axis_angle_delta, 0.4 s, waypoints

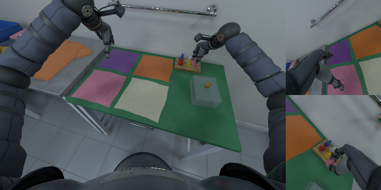R 664 -330 880, -1 1 -100, 100 -3 -1, 14, tips 15 33 124, 24 63 125, 6 62 125, -10 42 56, -22 42 51. L 600 146 994, 0 0 -100, -100 0 0, 96, tips 15 12 123, 21 -106 124, 4 -106 125, -13 -107 122, -28 -104 102. Base. Head -1 54. Camera 123 -1 1270, 59 -1 -81, -2 -100 0

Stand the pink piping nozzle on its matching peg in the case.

right position: 4.3 -4.3 -0.4; rotation: -0.02 -0.05 -1.00 7.7; gripper: 0.0; thumb: 0.1 1.1 -0.4; index: -0.1 -0.6 -0.2; middle: 0.0 -0.5 -0.2; ring: 0.0 0.0 0.0; little: 0.0 0.0 0.0
left position: 0.0 0.0 0.0
base: 0.0 0.0 0.0
